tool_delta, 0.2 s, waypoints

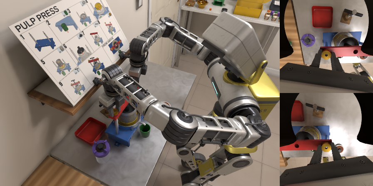R -24 652 719, -7 100 3, 25 -2 97, 29. L -112 653 544, -6 100 3, 66 2 75, 29. Base. Camera 894, -1 71 71, 100 1 0

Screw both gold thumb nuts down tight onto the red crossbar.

R501499500500499506471 L500499500500500502471 B500500500
